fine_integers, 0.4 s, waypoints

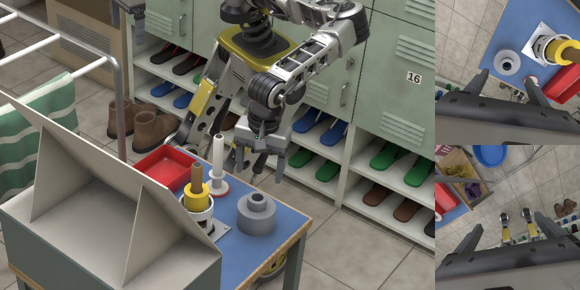R 403 25 247, 0 0 -100, 0 -100 0, 110. L 397 571 155, 0 0 -100, 55 -84 0, 77. Camera 1201 1475 1147, -48 -63 -61, -81 58 4
40259,2471,24653,31413,-1,-8,11000,39711,57082,15546,30096,8946,15,7739

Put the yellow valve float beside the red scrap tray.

40271,2463,24651,31414,-3,-4,11000,44349,54854,22444,30095,8949,-31,7739
